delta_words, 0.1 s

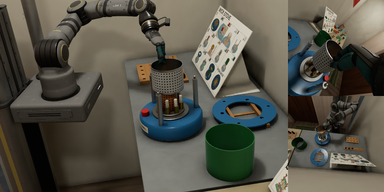R 10 500 1204, 4 98 -20, 20 -20 -96, 0, tips 13 31 104, 20 40 105, 7 41 104. Base. Camera 734, -5 46 89, 99 10 0

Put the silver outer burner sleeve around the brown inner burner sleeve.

R right 1 down 20 tipaway 0t505520492i498496498m497492495
